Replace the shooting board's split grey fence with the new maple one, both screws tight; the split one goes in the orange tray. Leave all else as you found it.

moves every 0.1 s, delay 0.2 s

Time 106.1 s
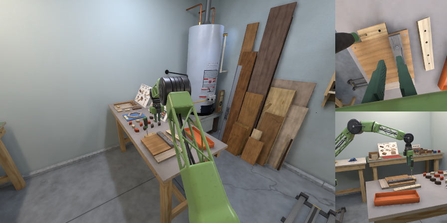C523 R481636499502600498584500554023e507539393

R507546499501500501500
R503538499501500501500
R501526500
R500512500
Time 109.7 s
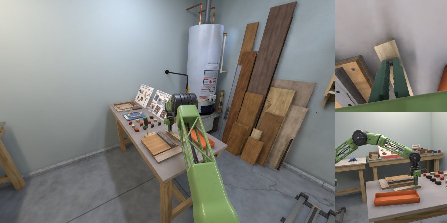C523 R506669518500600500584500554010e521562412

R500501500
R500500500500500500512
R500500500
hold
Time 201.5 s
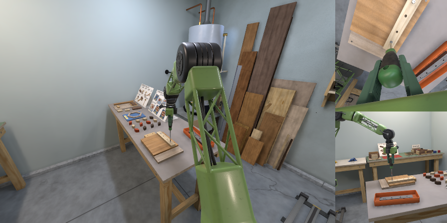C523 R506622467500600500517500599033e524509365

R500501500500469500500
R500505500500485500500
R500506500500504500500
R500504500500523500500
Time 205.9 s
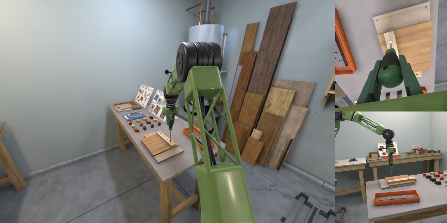C523 R506622467500600500422500438033e524509365

R500500500500461500500
R500500500500461500500
R500500500500461500500
R500500500500461500500
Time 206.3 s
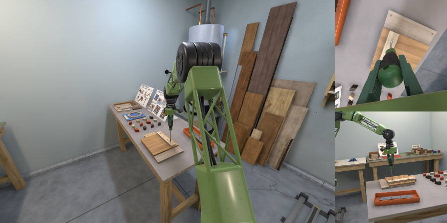C523 R506622467500600500471500404033e524509365

R500499500500462500500
R500499500500462500500
R500500500500461500500
R500500500500461500500
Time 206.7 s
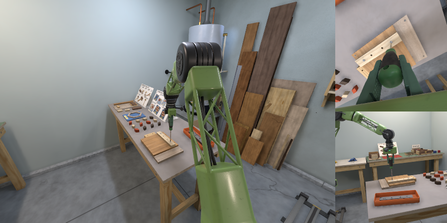C523 R506622467500600500530500405033e524509365

R500500500500461500500
R500500500500461500500
R500500500500461500500
R500500500500461500500
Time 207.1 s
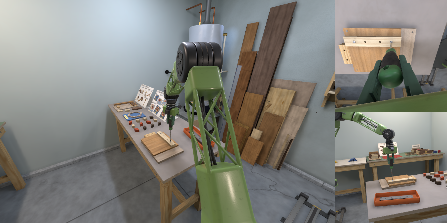C523 R506622467500600500579500439033e524509365

R500500500500461500500
R500499500500461500500
R500499500500461500500
R500500500500462500500
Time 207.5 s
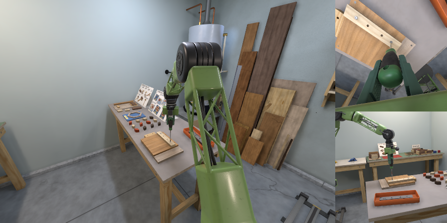C523 R506623467500600500600500495033e524509365

R500500500500462500500
R500500500500461500500
R500499500500461500500
R500500500500461499500
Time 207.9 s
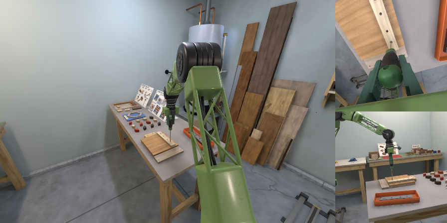C523 R506623467500600500585500552033e524509365

R500500500500461499500
R500500500500461500500
R500500500500461500500
R500500500500461500500
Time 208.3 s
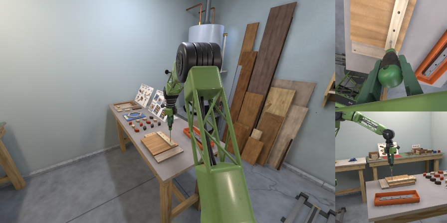C523 R506622467501600500540500592033e524509365

R500499500500461500500
R500500500500463500500
R500503500500475500500
R500506500
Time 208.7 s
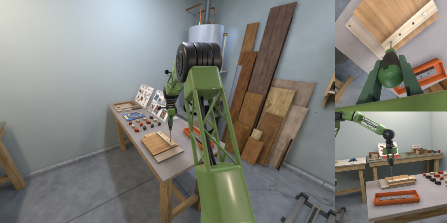C523 R506623467500600500481500598033e524509365

R500505500500512500500
R500502500500530500500
R500502500500537500500
R500502500500540500500
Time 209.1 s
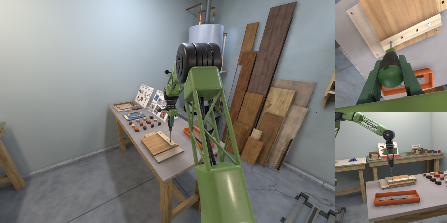C523 R506624467500600500467500595033e524509365

R500502500500541500500
R500502500500541500500
R500502500500541500500
R500502500500541500500
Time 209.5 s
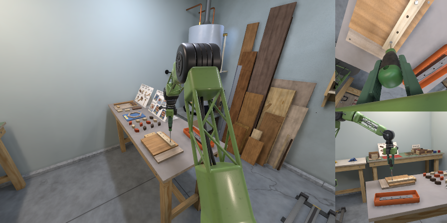C523 R506624467500600500526500597033e524509365

R500502500500541500500
R500502500500541500500
R500502500500541500500
R500502500500541500500
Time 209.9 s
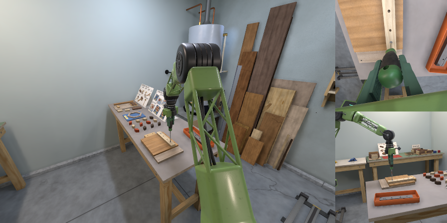C523 R506624467500600500578500563033e524509365

R500502500500541500500
R500502500500541500500
R500502500500541500500
R500502500500541500500
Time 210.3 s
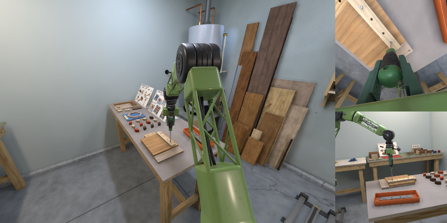C523 R506624467500600500600500506033e524509365

R500502500500541500500
R500502500500541500500
R500502500500542500500
R500502500500542500500
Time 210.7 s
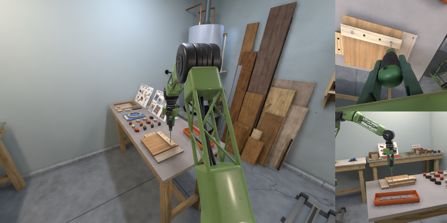C523 R506624467500600500585500447033e524509365

R500502500500542500500
R500502500500543500500
R500502500500544500500
R500502500500544500500
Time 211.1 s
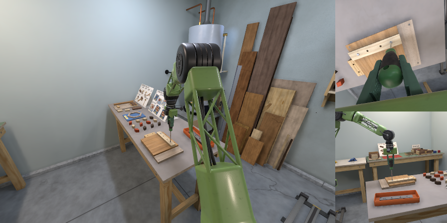C523 R506624467500600500539500408033e524509365

R500502500500543500500
R500502500500538500500
R500502500500529500500
R500502500500518500500
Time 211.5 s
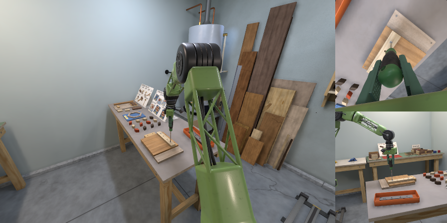C523 R506624467500600500476500403034e524509365

R500502500500509500500
hold
hold
R500501500500498500500
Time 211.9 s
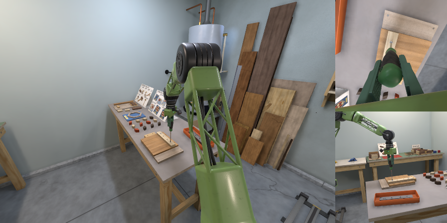C523 R506624467500600500452500412033e524509365

R500499500500493500500
R500494500499491499500
R499490500498490497500
R497491500496483493500
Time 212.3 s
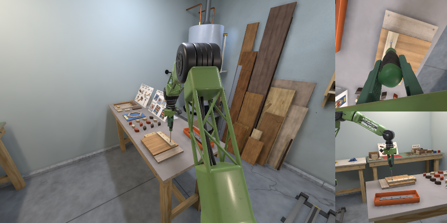C523 R506624467500600500456500410033e524509365

R496495500494475489500
R497500500492470487500
R497503499491467486500
R497506498489465486500
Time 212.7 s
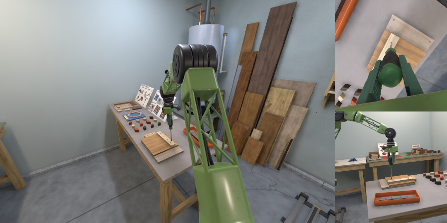C523 R505620467511599496481498402033e520511366

R498507495487465486500
R499509495486465487500
R499510493485465487500
R500511491484466487500
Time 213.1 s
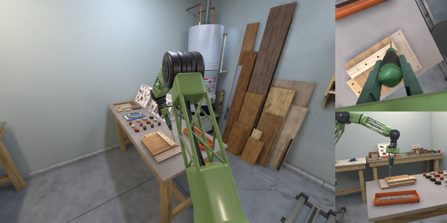C523 R504623466534594491531480407033e511515370

R500512491483466488500
R502512490482467488500
R503512488481467487500
R504513486480467487500
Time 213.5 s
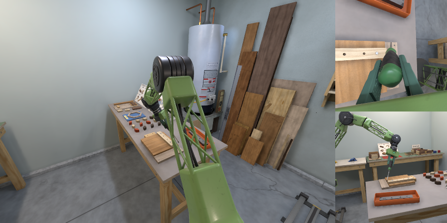C523 R504628462555583494566452443033e503519372

R504513485479468487500
R506513485479469487500
R507514484478469487500
R509513483478469486500
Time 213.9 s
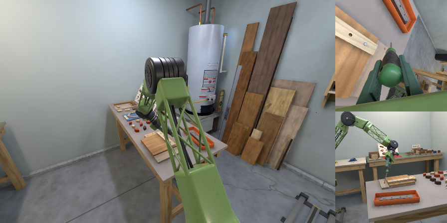C523 R506633457572570503570428498033e496520370

R510513482477470486500
R512513481477470485500
R514513481477471485500
R515512481476471484500
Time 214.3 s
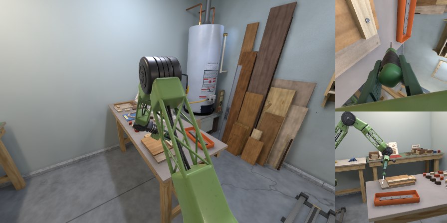C523 R510640449580557518541426552033e493519367

R516512480476471483500
R517512480477472483500
R519511481477472482500
R520511481477473482500
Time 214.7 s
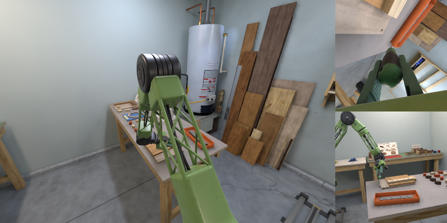C523 R516645441581547536492448585033e492517364

R519512482479474483500
R514515487484480486500
R510517491490487490500
R503518495495494495500
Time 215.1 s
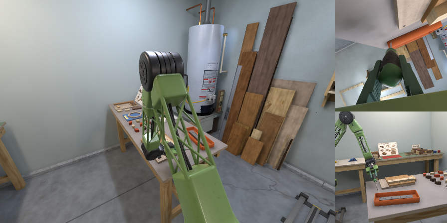C523 R525651432573541555446487583033e495515364

R499517496
R497517497500500500500
R497518497
R497519497
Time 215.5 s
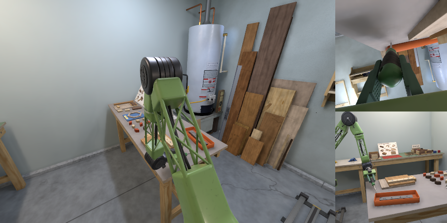C523 R527658430570540560435500576033e493520369

R497518498
R498516498
R499513499
R499508499
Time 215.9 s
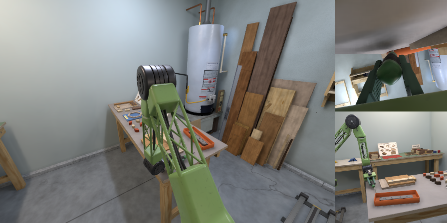C523 R525666428570539560435500576033e488527375

hold
hold
R500502500498500501513
hold
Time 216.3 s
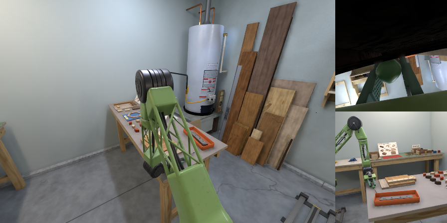C523 R525669428570539560435500576033e487530377

hold
hold
R500498500500500501500
R500488500
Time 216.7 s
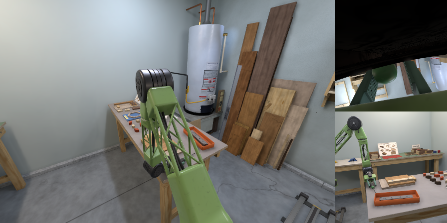C523 R525669428570540559435500576046e487529377

R500476500499500502500
R500468499496500504500
R499465499494500506500
R499463499493500509500
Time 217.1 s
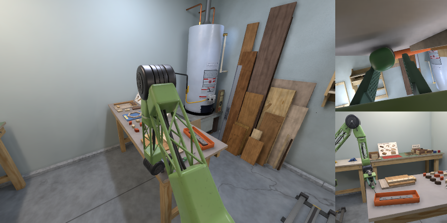C523 R525664428569542559435500576046e490524372

R498464499492500510500
R499476499494500507500
hold
hold
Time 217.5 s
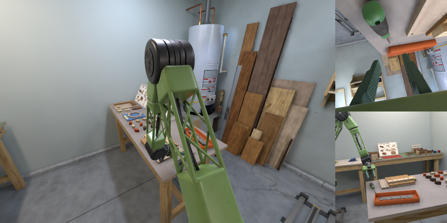C523 R524648428563555554435500576046e502506354

R500500500
hold
hold
hold
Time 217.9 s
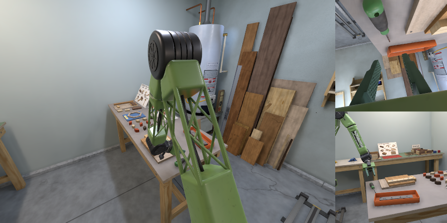C523 R524646427562558553435500576046e504504351

hold
hold
hold
hold
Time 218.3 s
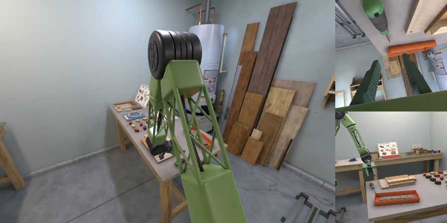C523 R524646427562558553435500576046e504504351

hold
hold
hold
hold
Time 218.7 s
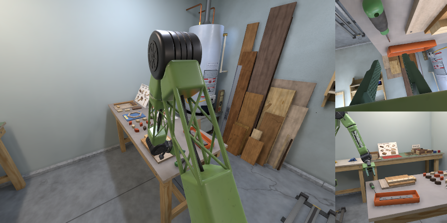C523 R524646427562558553435500576046e504504351

done
